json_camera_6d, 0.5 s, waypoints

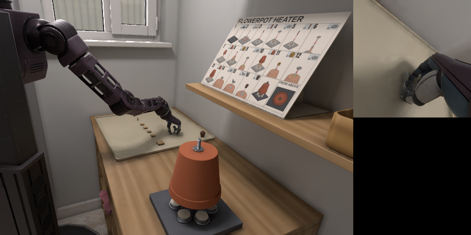R -14 84 1207, -4 93 37, 96 -6 26, 15, tips 13 20 105, 13 58 105, 5 37 63, -9 34 56, -18 33 50. Base. Camera 1319, 5 -93 -37
{"arm": {"position": [-0.014, 0.084, 1.207], "rotation": [-0.262, -0.364, 0.894, 0.964, -0.058, 0.259], "gripper": 0.015, "thumb": [0.013, 0.020, 0.105], "index": [0.013, 0.058, 0.105], "middle": [0.005, 0.037, 0.063], "ring": [-0.009, 0.034, 0.056], "little": [-0.018, 0.033, 0.050]}, "base": [0.000, 0.000, 0.000]}

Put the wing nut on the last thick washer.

{"arm": {"position": [-0.014, 0.084, 1.207], "rotation": [-0.263, -0.363, 0.894, 0.964, -0.061, 0.259], "gripper": 0.000, "thumb": [0.013, 0.028, 0.104], "index": [0.014, 0.050, 0.105], "middle": [0.005, 0.037, 0.063], "ring": [-0.009, 0.033, 0.056], "little": [-0.018, 0.033, 0.050]}, "base": [0.000, 0.000, -0.001]}
